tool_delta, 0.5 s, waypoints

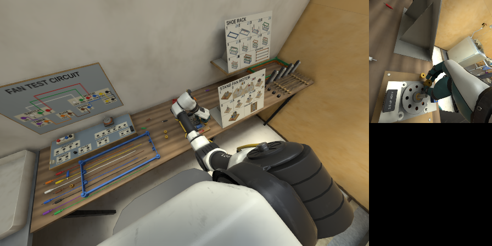R 113 658 486, 0 100 0, 100 0 2, 18, tips 15 31 124, 24 63 125, 6 64 125, -9 41 65, -21 39 59. Base. Head -29 55. Camera 1553, 0 82 57, 100 0 0

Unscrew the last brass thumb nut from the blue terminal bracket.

R500502502501500399482t504533485i497483494m499485493r499500496l501500497 B500500500
